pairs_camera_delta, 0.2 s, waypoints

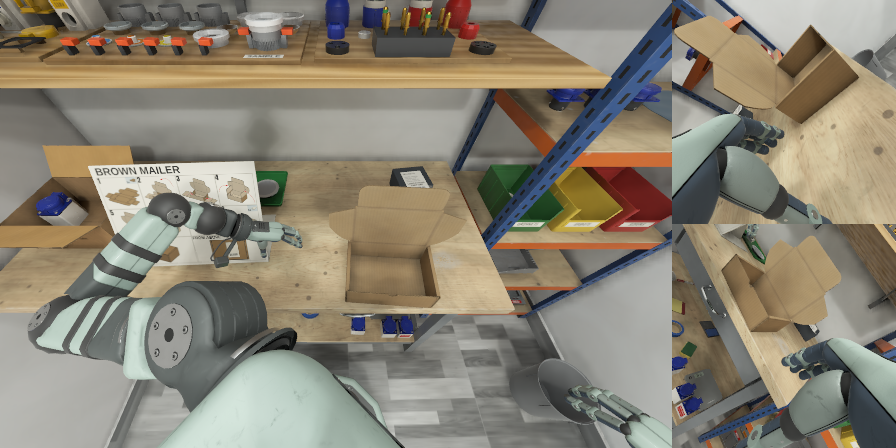R 404 323 370, -7 44 90, -37 -85 38, 81, tips 12 -9 104, 17 85 106, 3 88 105, -11 89 102. L -147 69 644, 18 57 80, -95 30 1, 81, tips 13 11 103, 18 -90 104, 3 -90 105, -10 -90 102. Base. Head 41 52. Camera 1550, 0 -62 -78

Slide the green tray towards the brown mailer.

R: position x=+0 y=+0 z=+0 rotation rx=+0.0 ry=+0.0 rz=+0.0 grip=-1 thumb thumb_x=+0 thumb_y=+1 thumb_z=+0 index index_x=+0 index_y=+4 index_z=-1 ring ring_x=+0 ring_y=+0 ring_z=+0 | L: position x=+3 y=-6 z=+4 rotation rx=+0.0 ry=-1.7 rz=-1.2 thumb thumb_x=+0 thumb_y=-1 thumb_z=+1 index index_x=+0 index_y=+0 index_z=+0 middle middle_x=+0 middle_y=+0 middle_z=+0 ring ring_x=+0 ring_y=+0 ring_z=+0 | base forward=+0 left=+0 turn_left=+0.0
